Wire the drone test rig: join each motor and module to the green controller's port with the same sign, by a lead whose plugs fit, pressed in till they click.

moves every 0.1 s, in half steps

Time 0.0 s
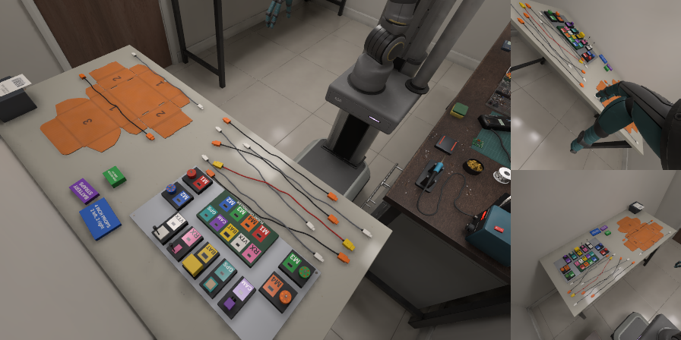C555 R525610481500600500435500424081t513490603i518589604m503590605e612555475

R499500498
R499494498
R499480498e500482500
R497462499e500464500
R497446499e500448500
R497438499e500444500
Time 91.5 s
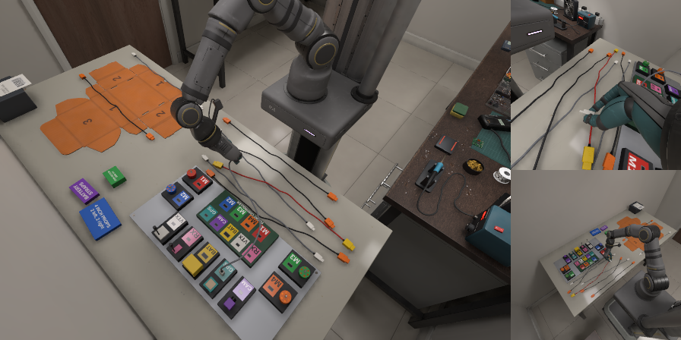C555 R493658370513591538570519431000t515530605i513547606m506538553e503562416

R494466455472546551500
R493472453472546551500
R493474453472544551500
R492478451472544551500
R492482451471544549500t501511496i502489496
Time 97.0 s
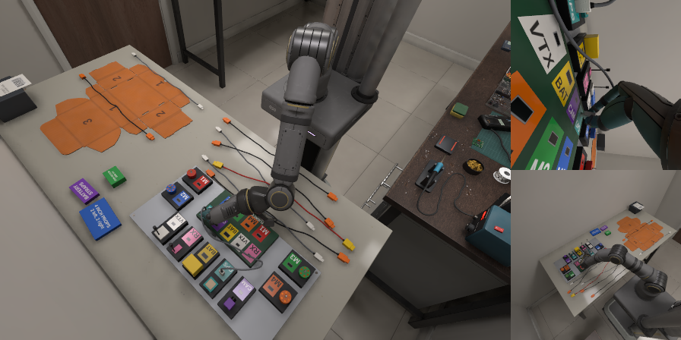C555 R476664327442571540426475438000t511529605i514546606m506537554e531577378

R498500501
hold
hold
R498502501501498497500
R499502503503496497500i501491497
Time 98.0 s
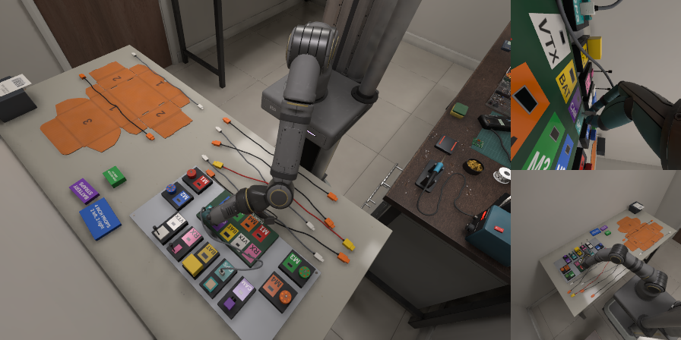C555 R476664327441570540428478434000t510531604i514547606m506537555e531577379

Rt504512496i502485494m500500498
Rt504513496i502484494
hold
hold
hold
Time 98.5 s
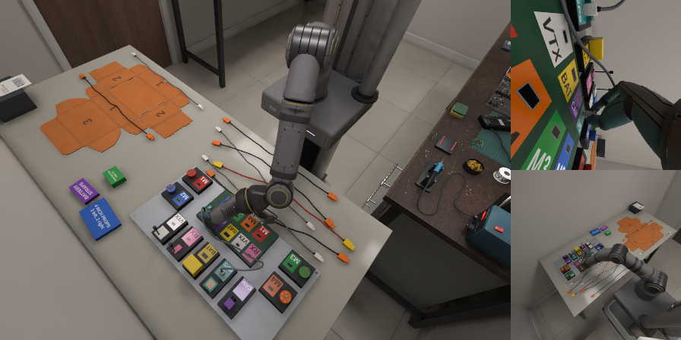C555 R476665327441570540429479433000t510531604i513547606m506537553e531577379

R502490506
R507474510499498498500
R517448523499492498500
R527428538500482496500t502509497i502487496m500501499
R536424548502468490500t502507498i502490497m500500501
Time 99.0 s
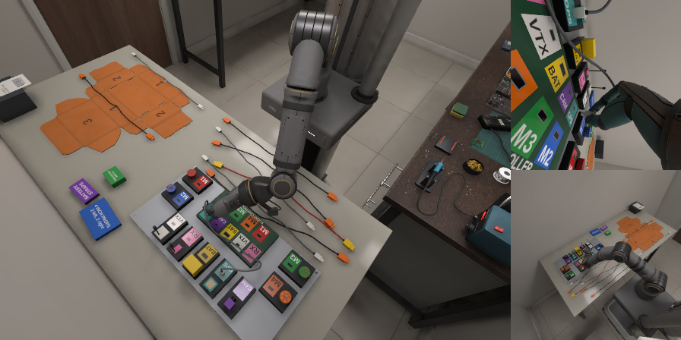C555 R478658330440571537432479430000t511531605i513547606m506538553e532569383

R539432555504454485500t502508498i502489497
R539446559506444480500t503510497i502489496
R535456561509440476500t502512497i501488496
R533468560515438474500t503513496i502487495m500500499
R529476557516440471500t503514496i502486495
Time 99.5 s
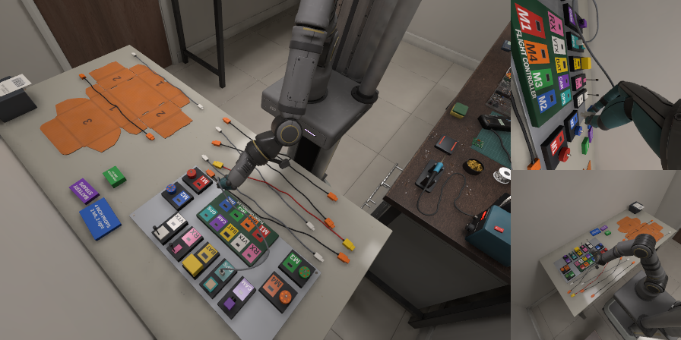C555 R486647341440578517461491408000t510529605i514545606m506537554e536549404

R525482552520442470500t503514495i502485494
R521486548521446469500
R517490545525450467500
R514494542527452467500
R510496539527454467500
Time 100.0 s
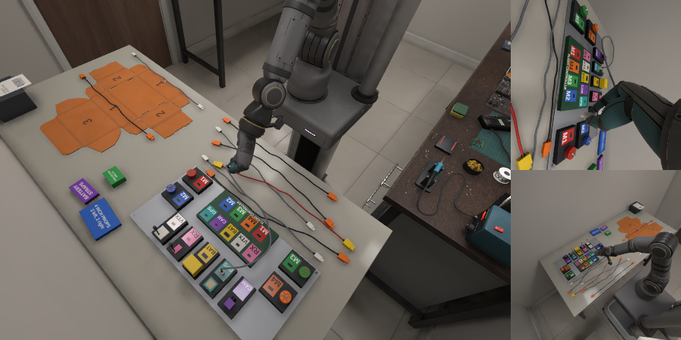C555 R492644351454588509500510401000t510529605i514545606m506537553e538542419

R510498537528454464500
R507502536530454463500
R507504536532454462500
R506508534533454460500
R504508535533454460500t504513496i502487495
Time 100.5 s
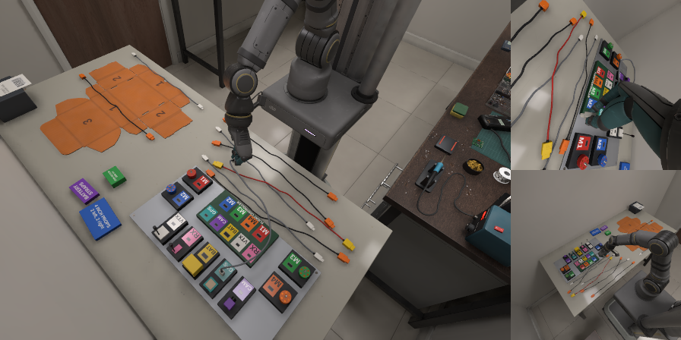C555 R494645358474595516538526411000t510529605i514545606m506537553e534543418

R502512534534454457500t504512497i502488496
R502514534534452457500t503509498i501492497
R501518532534452457500t503508498m500500501
R501520532534452457500m500500502
R500524530534454457500i501494498
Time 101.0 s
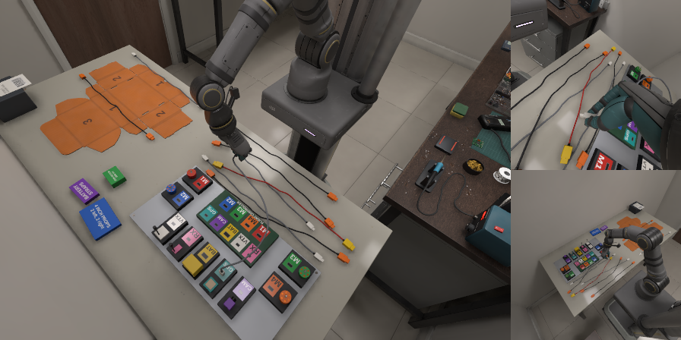C555 R495648366494594534573527437001t510527605i514543605m506537554e523551408

R497530529534454457500
R495534528534456457500
R495540528534454457500t504512497m500500501
R493548529534454457500t504513497i501494498
R492558527534456457500t503511497i501495498
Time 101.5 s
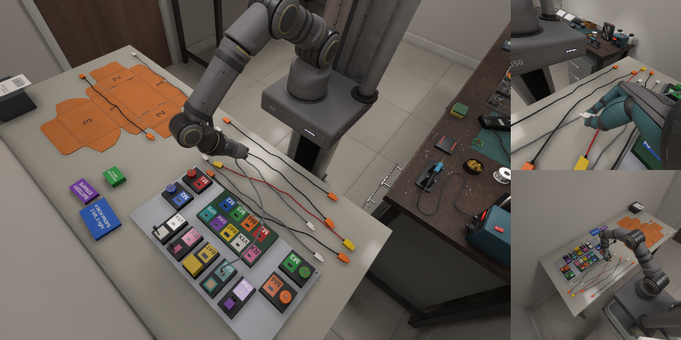C555 R495655373507582556595512471001t510527605i514543605m506537556e511569396

R490570526530462463500t503512497i501494498
R490576522524472470500t503513497i501493498m500500499
R492572517514482483500t503514496i501492497m500500498
R494558511507492491500t503513496i501493497
R496538506t503511497
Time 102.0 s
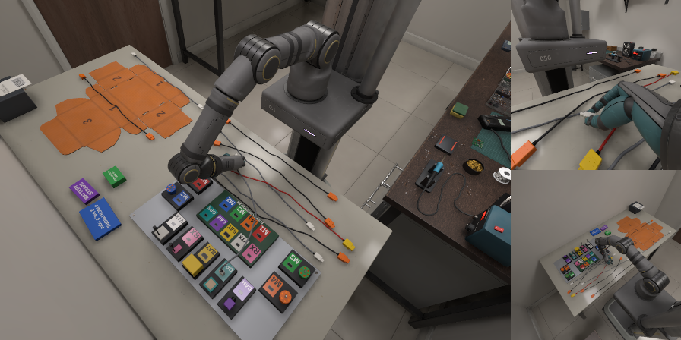C555 R493669377510571570599495491000t511529605i514545606m506537554e505591389

R497520503t502509498i501492498m500500501
Rt502508498i502491497
R501504502t501506499i501493498
Rt499502499i500497499m500500499
Rt499499500i499500500
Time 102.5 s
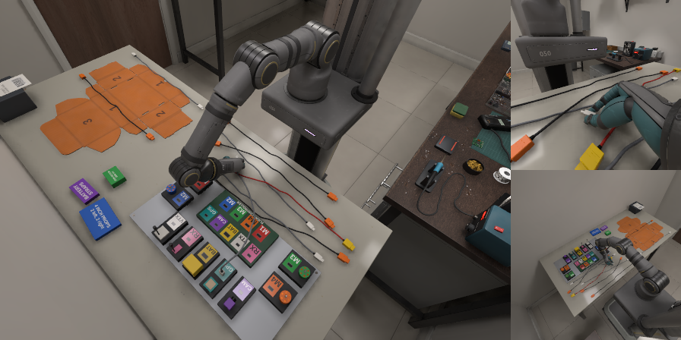C555 R493671377510570570599495491000t513530605i513547606m506537555e504593389

Rt498498500i500501500
Rt498497500i500501499
Rt498496500i500501499
Rt498493500i499506499m500500501
Rt498493500i499506499m500498503
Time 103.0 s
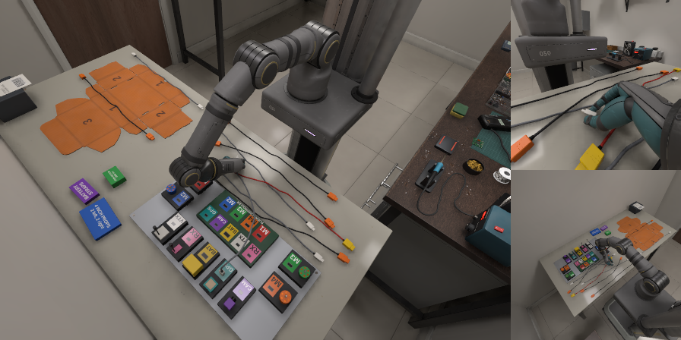C555 R493672377510570570599495491003t513528605i513550606m506537554e504593389

Rt499493500i500504500m500498504
Rt498493500i500501500m500500506
R498500501
R497492499i500499500
R498484494m499500502
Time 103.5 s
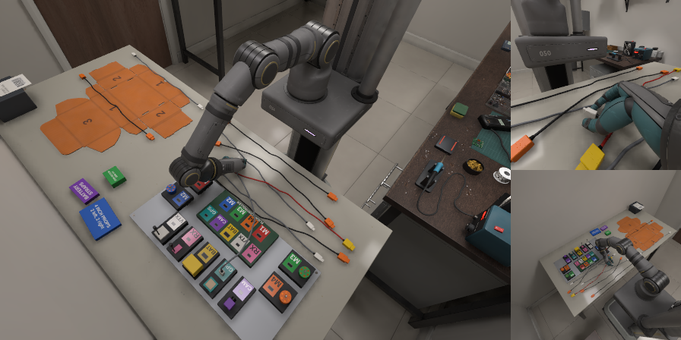C555 R493672377510570570599495491010t513522604i513554605m506537561e504593389

R498476486t498498500
R500472474t500503500
R498472466t501505500
R499476463
R498482466
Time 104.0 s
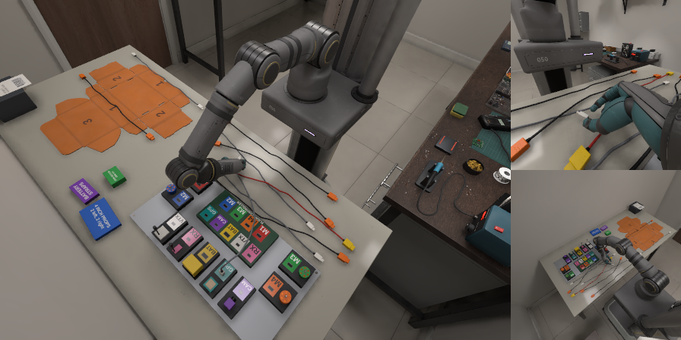C555 R493666372510571570599495491008t512524604i513553606m505536562e505593388

R499488472
R499492483
hold
hold
hold
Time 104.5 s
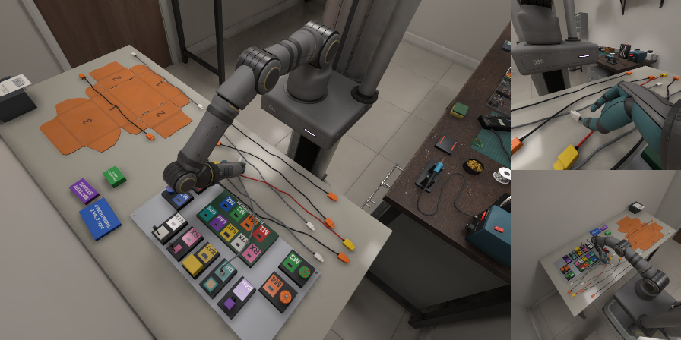C555 R493665368510571570599495491007t512525604i513553606m505536562e506596387

hold
hold
hold
hold
hold
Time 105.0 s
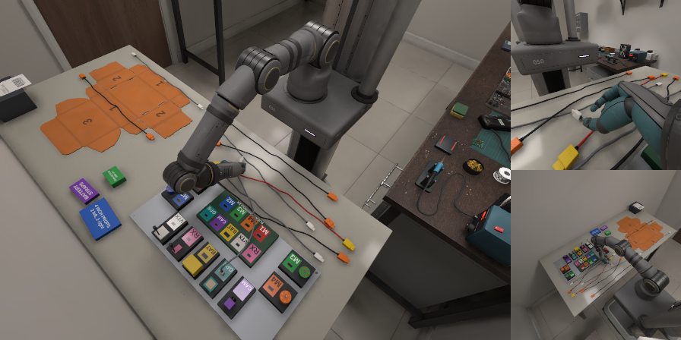C555 R493665368510571570599495491007t512525604i513553606m505536562e506596387

hold
hold
hold
hold
hold
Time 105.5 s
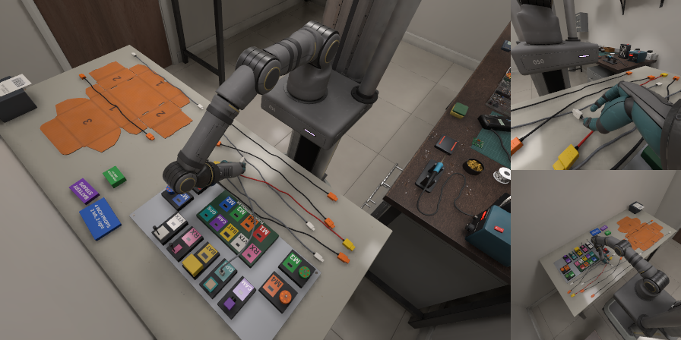C555 R493665368510571570599495491007t512525604i513553606m505536562e506596387

hold
hold
hold
hold
hold
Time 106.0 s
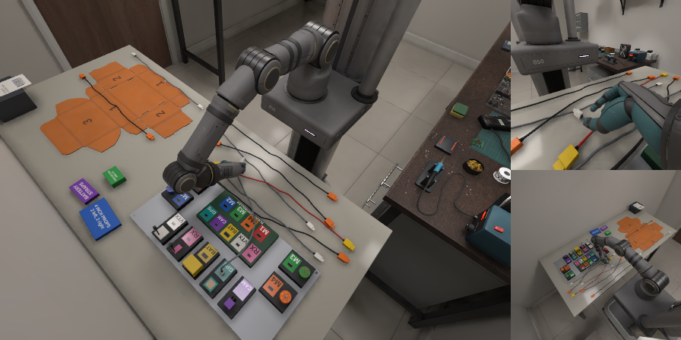C555 R493665368510571570599495491007t512525604i513553606m505536562e506596387

hold
R500498509500502500500t500499500i500501500
R499498518500508500500t500497500i500503500
R499500529500518500500
R497500534500526500500
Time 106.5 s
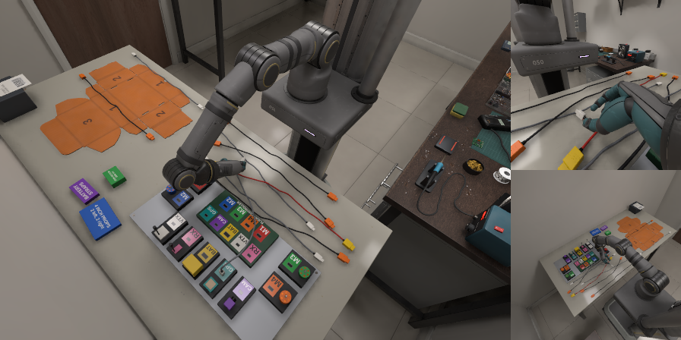C555 R493665371513571570599495487010t512523604i513555606m505536562e505593388

R496502537500534500500
R495502535500538500500
R496502530500540500500
R495504524500540500500
R497506519500538500500
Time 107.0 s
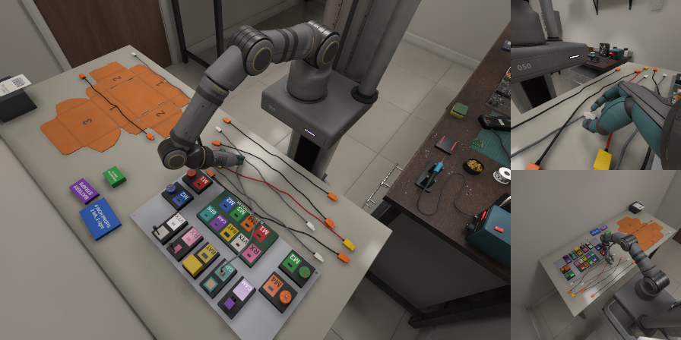C555 R493665377531570564592495462011t512523604i513556606m505536562e500588395

R497508514500536500500
R498506510500528500500
R498504505500520500500
R499504503
hold
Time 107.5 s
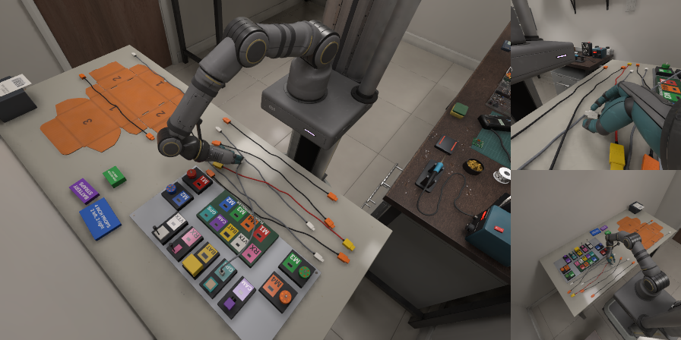C555 R493667379542570557583495445011t512523604i513556606m505536562e498586399

R501500502500502500500
hold
hold
hold
R500504500
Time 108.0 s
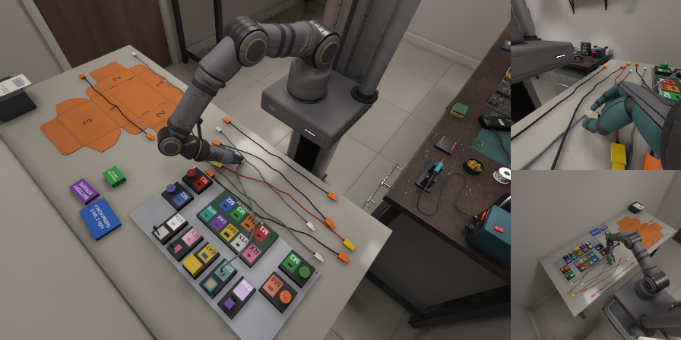C555 R493667379543570557583495444011t512523604i513556606m505536562e498586399

R500508500
R500510500
R500508500
R504504498
R507504495
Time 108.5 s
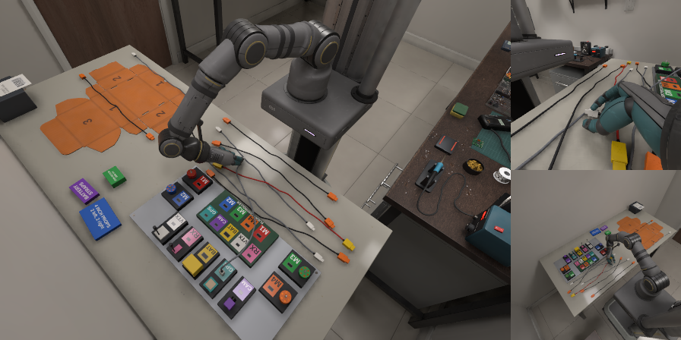C555 R493669379543570557583495444011t512523604i513556606m505536562e497587399

R510504493
R511504495
R511506495
R509506496
R506506498
